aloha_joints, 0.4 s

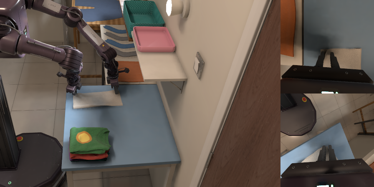R joints 74 6 -129 88 -29 -12 -170, 346 77 23, 0 34 -94, 38 87 32, 9. L joints 72 -1 -125 38 -47 4 -41, 608 87 22, 19 3 -98, -1 -100 -4, 19. Torso joints 829. Base. Camera 440 -1365 1203, 17 76 -63, 99 -14 9
[1.248, -0.011, -2.188, 0.659, -0.824, 0.070, -0.711, 0.18, 1.287, 0.101, -2.247, 1.534, -0.502, -0.203, -2.971, 0.08, 0.829, 0.000, 0.000, 0.000]

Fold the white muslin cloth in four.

[1.271, 0.045, -2.175, 0.733, -0.809, 0.050, -0.710, 0.22, 1.297, 0.103, -2.240, 1.553, -0.513, -0.209, -2.959, 0.20, 0.829, 0.000, 0.000, 0.000]
